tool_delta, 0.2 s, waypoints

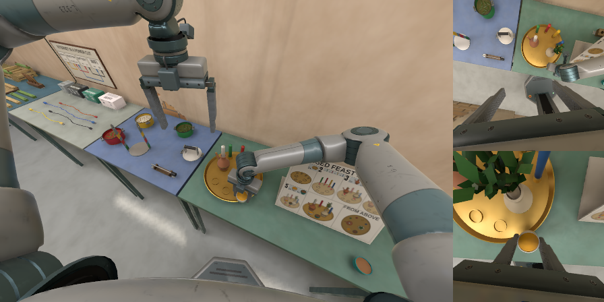R 73 673 311, 1 100 1, 87 -1 -49, 54. L -107 268 333, 0 100 0, 99 0 -10, 128. Base. Camera 739, 0 75 66, 100 0 0

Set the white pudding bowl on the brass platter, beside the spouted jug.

R512436503501500503490 L500500500 B500500501
